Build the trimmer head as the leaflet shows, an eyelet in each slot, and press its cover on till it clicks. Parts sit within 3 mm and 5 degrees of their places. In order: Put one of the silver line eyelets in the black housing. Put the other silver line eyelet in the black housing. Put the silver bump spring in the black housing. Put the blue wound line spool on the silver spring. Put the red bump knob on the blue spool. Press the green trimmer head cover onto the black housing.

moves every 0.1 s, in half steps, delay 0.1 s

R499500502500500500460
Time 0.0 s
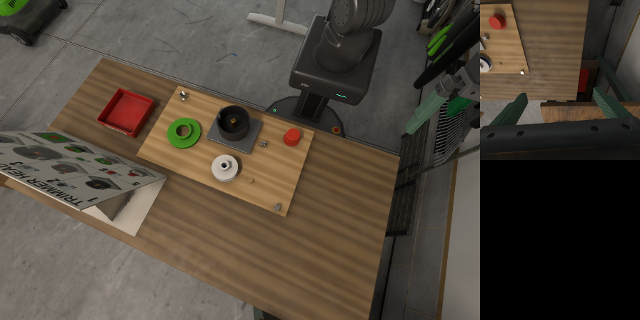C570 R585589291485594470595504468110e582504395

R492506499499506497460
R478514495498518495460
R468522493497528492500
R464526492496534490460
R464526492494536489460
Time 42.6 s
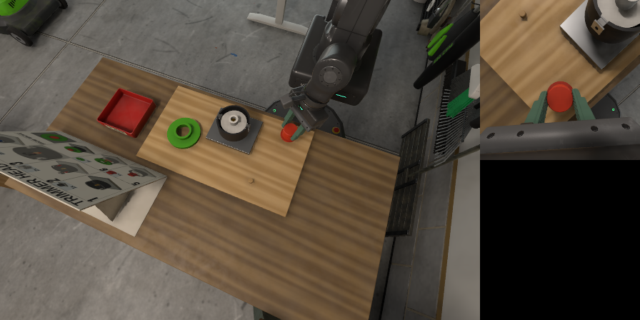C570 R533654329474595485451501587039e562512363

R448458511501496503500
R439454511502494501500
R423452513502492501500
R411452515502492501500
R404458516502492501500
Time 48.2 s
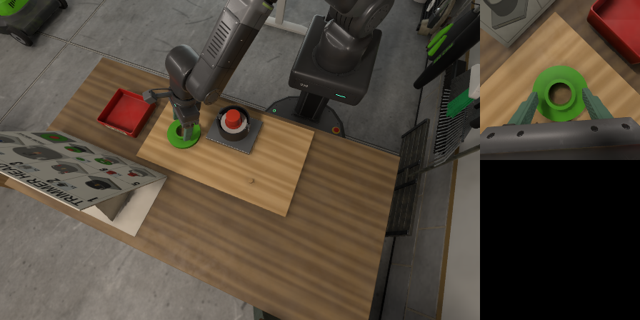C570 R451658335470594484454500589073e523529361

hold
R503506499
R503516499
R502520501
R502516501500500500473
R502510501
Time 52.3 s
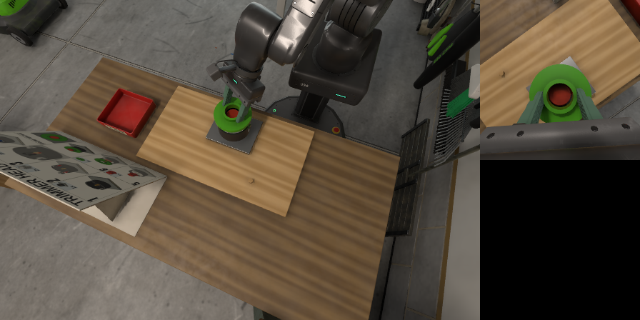C570 R492639336472594480440499580054e556509376

R502516501
R502514501
R502512501
R501512503
R502510501
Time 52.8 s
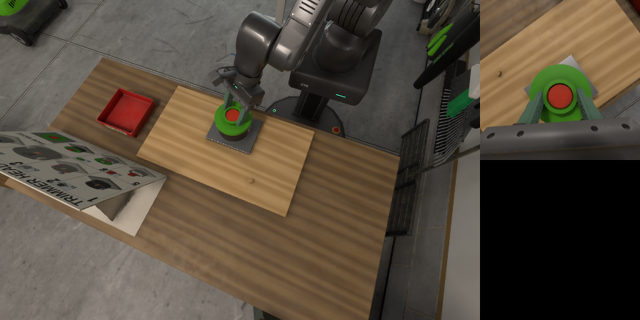C570 R492643336472594480440499580054e553511372

R502506501
hold
hold
hold
R500502500
R500508500
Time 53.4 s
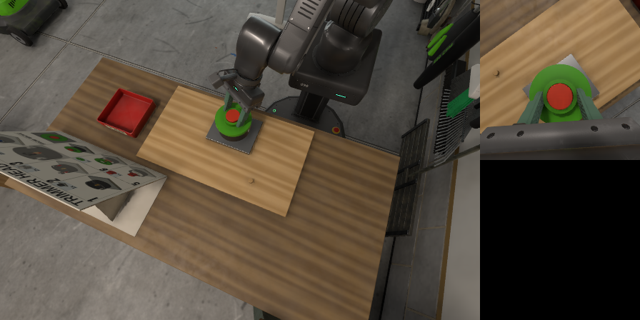C570 R492645336472594480440499580054e552512371

R502510501
R502510501
R502506501
R502502501501500498500
R502498501
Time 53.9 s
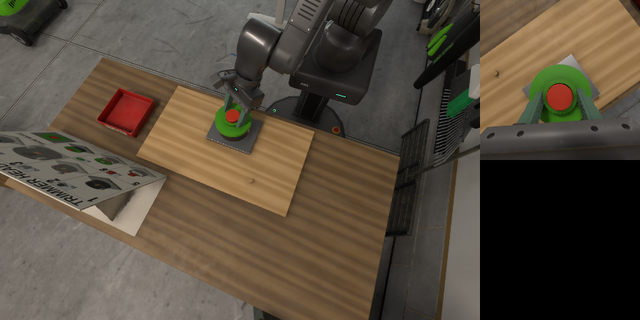C570 R492645336472594480440499580054e551512371

R502494501
hold
hold
R502494501500500500514
hold
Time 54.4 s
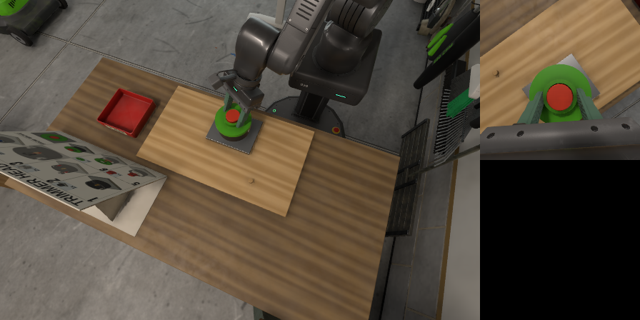C570 R492645336473594480440500580054e552512371

hold
hold
R502496501
R502478501
R503454503
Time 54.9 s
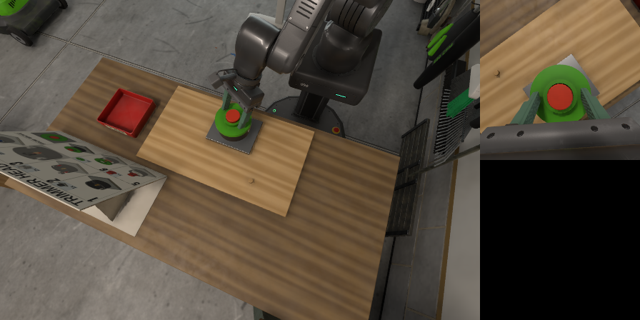C570 R492644336473594480440500580068e552512371

R507426505
R510406508
R515402511
R519410512
R517432511
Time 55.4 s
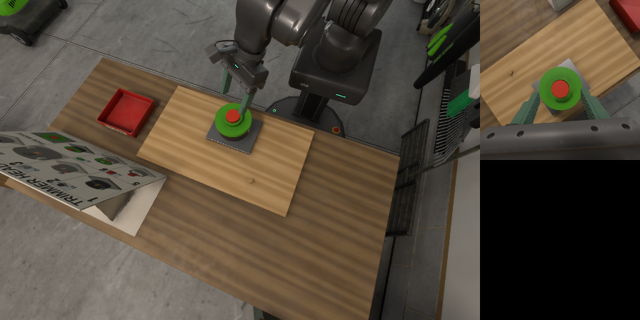C570 R494625337473594480440500580068e566506386

R511456509
R505480504
hold
hold
hold
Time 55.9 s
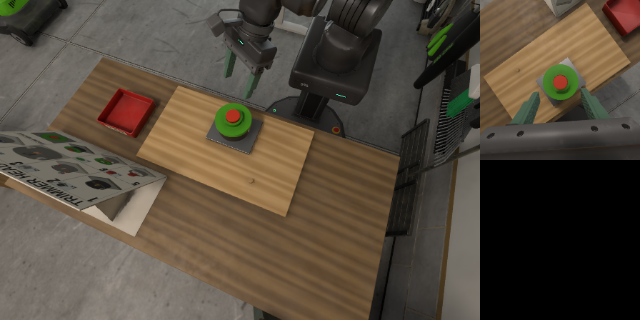C570 R497614339473594480440500580068e573504394

hold
hold
hold
hold
hold
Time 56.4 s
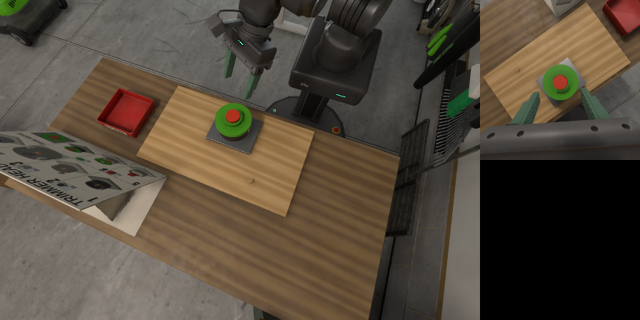C570 R497614339473594480440500580068e573504394

hold
hold
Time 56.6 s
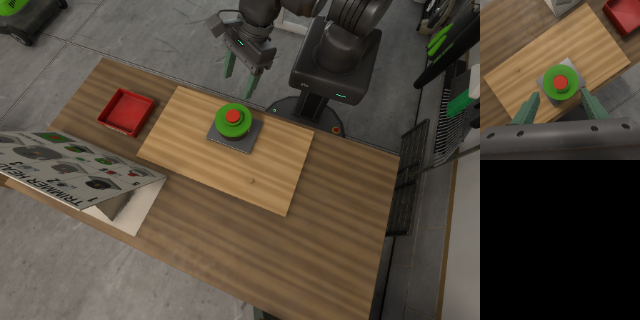C570 R497614339473594480440500580068e573504394

hold
hold
hold
hold
hold
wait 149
done
